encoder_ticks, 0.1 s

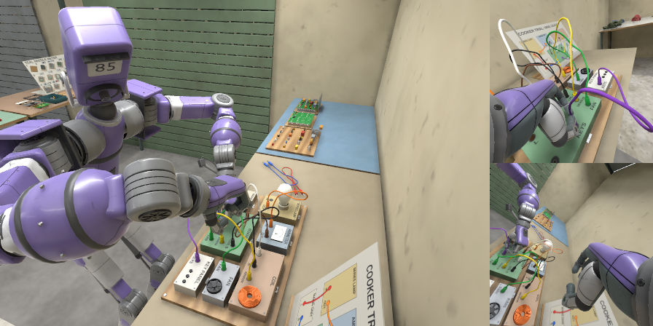R joints 128 56 -81 82 129 -65 -53, 578 -192 318, 22 24 -95, 24 93 29, 13, tips 17 27 106, 17 67 107, 6 44 75, -10 40 66. L joints 107 56 -100 123 66 -34 40, 426 53 62, -18 -29 -94, -77 64 -5, 0, tips 18 -36 106, 19 -53 109, 7 -44 63, -10 -42 56. Torso joints 402. Base. Camera 744 -580 694, -30 81 -50, 94 35 1
3502,2686,1125,2976,3511,1305,1441,13,17,27,106,17,67,107,6,44,75,-10,40,66,3263,2689,910,3443,2796,1665,2499,0,18,-36,106,19,-53,109,7,-44,63,-10,-42,56,402,0,0,2048

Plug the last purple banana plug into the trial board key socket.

3501,2685,1125,2974,3511,1304,1440,13,17,27,106,17,67,107,6,44,75,-10,40,67,3244,2686,907,3438,2774,1673,2505,1,19,-46,101,21,-42,102,7,-44,63,-10,-42,57,402,0,0,2048
